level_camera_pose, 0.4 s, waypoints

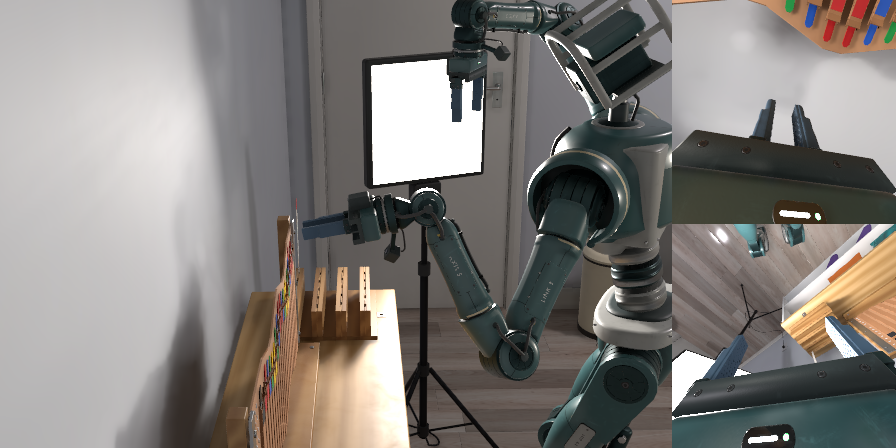R 275 423 1833, 0 100 0, -49 0 -87, 110. L -61 523 1386, -98 18 1, -1 0 -100, 25. Base. Camera 849, -1 35 94, 100 3 0
R569606708500600500451500413110 L485631597402518501499500400025 B500500500

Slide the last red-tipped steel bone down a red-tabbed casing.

L485631635402518502498500400025
